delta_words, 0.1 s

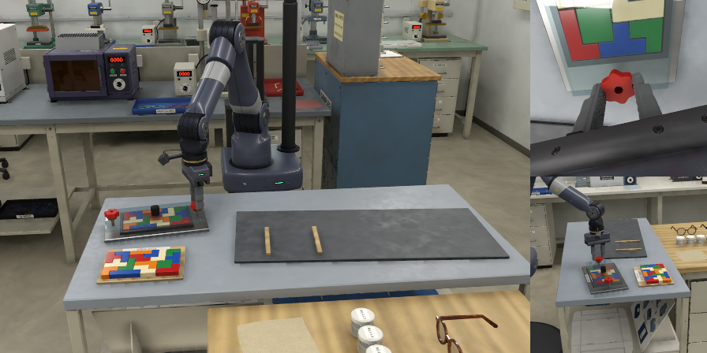R -195 658 1409, 0 100 0, -41 0 91, 34. Base. Camera 716, 0 38 92, 100 0 0

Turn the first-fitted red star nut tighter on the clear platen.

R right 0 cw 4 close 8 B500500500
